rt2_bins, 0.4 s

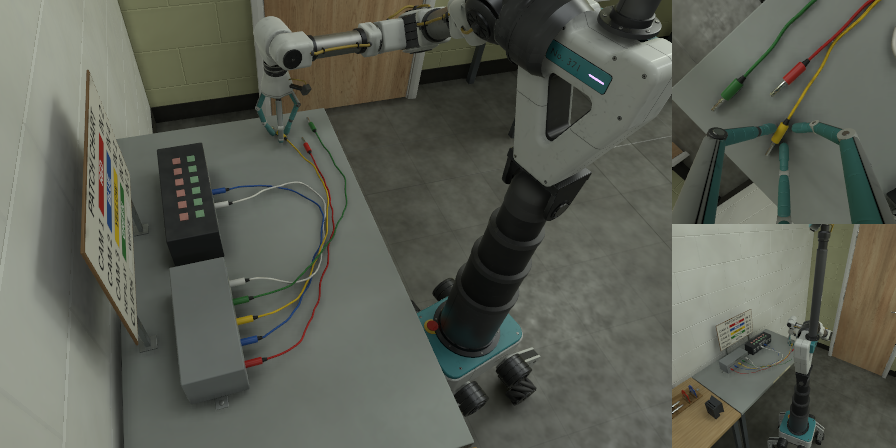R 292 -613 15, 0 0 -100, 99 15 0, 28, tips 0 -20 199, 18 10 199, -18 10 199. Base. Camera 736 369 920, -35 -53 -77, -86 51 4

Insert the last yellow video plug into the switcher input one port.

0 128 128 126 127 128 128 234 128 130 128 124 126 128 131 127 128 128 128 128
